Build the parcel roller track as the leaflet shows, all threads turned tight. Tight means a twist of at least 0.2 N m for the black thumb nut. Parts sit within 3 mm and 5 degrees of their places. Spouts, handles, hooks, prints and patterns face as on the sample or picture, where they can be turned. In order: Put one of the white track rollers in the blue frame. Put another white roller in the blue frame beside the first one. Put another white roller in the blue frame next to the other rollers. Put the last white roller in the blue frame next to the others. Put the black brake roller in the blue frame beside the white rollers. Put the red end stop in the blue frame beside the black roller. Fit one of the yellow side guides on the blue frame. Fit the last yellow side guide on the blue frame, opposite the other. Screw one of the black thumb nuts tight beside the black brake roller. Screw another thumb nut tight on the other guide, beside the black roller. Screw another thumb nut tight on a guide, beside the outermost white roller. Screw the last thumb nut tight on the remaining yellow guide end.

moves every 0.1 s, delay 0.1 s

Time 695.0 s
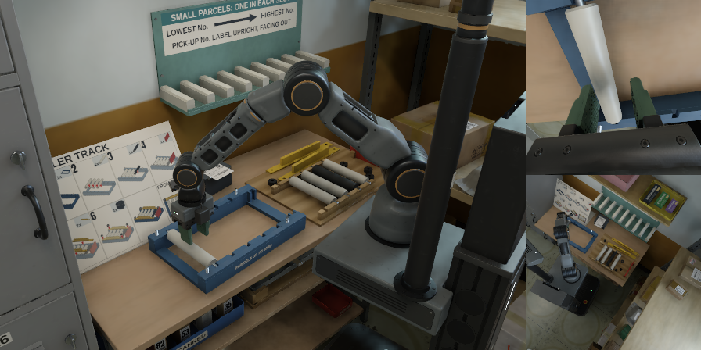C531 R458693501499600501570500572042e523592495

R542494538
R543498539500501500500
R544500539
R544500538
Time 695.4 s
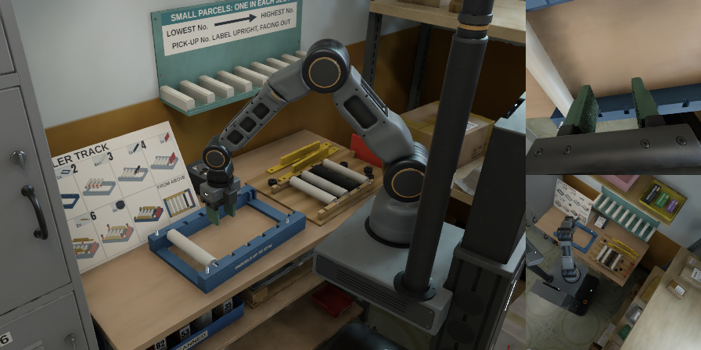C531 R476691516499600500570500571045e534582502

R543500538
R543501538
R543501539
R543500539
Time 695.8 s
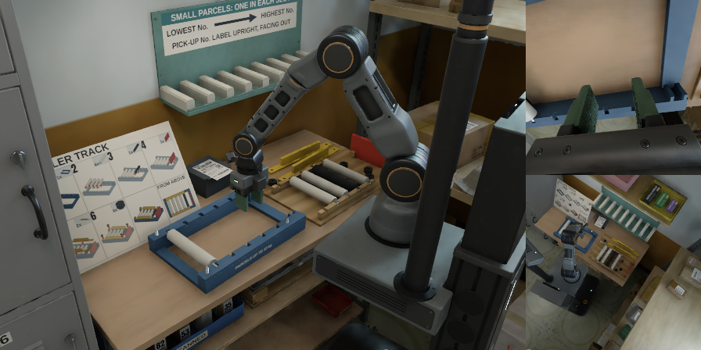C531 R494691532499600500570500571045e543576509

R543500539500501499500
R543500539
R544500539
R543500539
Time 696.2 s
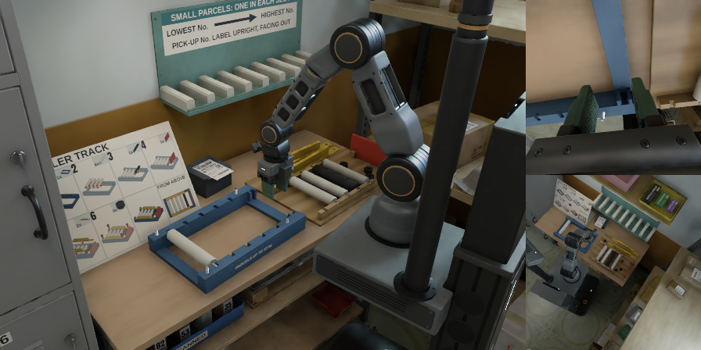C531 R512691548500600500571500571045e552573515

R542500538
R541501537
R536503533
R531505529
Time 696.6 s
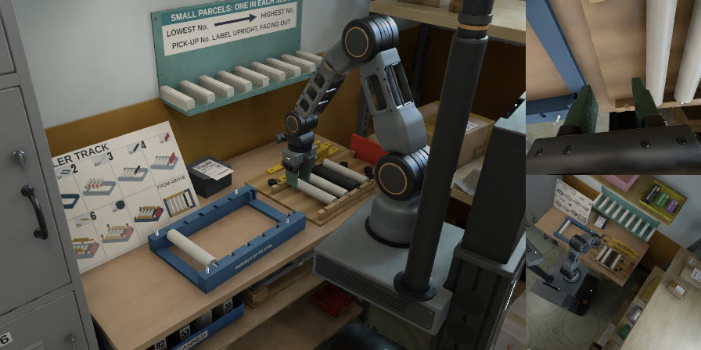C531 R530691563500600500571500571045e560573522

R525509524501501500500
R521513520
R513514512
R505512505
